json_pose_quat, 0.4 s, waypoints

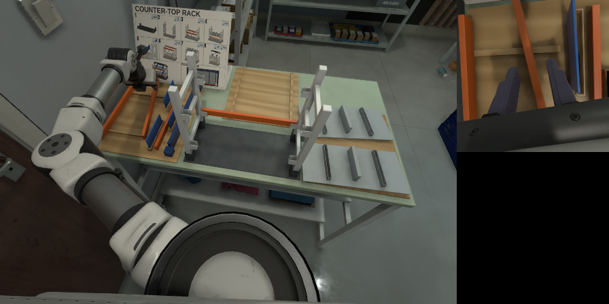R 916 336 896, 52 3 -85, 2 -100 -2, 34. Base. Head 2 56. Camera 241 3 1454, 56 2 -83, 3 -100 0
{"arm": {"position": [0.916, 0.336, 0.896], "rotation": [0.013, -0.962, -0.005, -0.271], "gripper": 0.034}, "base": [0.000, 0.000, 0.000], "head": [0.034, 0.977]}

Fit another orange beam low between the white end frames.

{"arm": {"position": [0.934, 0.344, 0.833], "rotation": [0.010, -0.958, -0.024, -0.285]}}
